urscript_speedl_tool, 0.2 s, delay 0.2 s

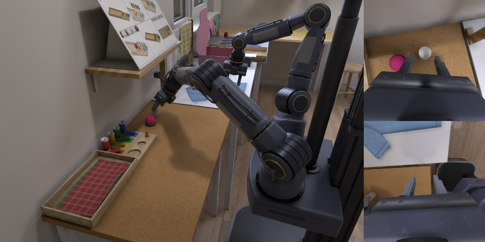R 239 513 1230, -9 100 3, 95 9 -29, 46. L -123 584 1166, -47 82 32, 56 -1 83, 54. Base. Camera 1405, -1 50 87, 100 1 0

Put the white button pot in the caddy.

speedl(in_tool([0.000, 0.000, 0.000, 0.00, 0.00, 0.00]), a=5) # right
rq_move(149) # right
speedl(in_tool([-0.005, -0.004, 0.075, 0.00, 0.00, 0.00]), a=5) # left
rq_move(129) # left
set_base([0.000, 0.000, 0.00])
